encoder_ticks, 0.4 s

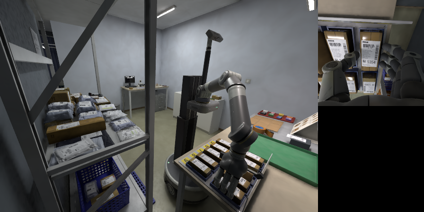R joints 33 63 -19 66 4 63 18, 567 -475 900, 0 0 -100, 1 -100 0, 61, tips 0 -45 176, 30 39 178, 0 39 178, -30 39 178. Torso joints 848. Base. Camera 698 -1014 1434, -76 57 -31, 59 81 3
2422,2761,1832,2803,2095,2770,2248,61,0,-45,176,30,39,178,0,39,178,-30,39,178,848,0,0,2048

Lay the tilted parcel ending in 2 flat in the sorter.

2371,2684,1784,2826,2008,2881,2246,62,0,-44,176,30,42,178,0,42,178,-30,41,178,848,0,0,2048
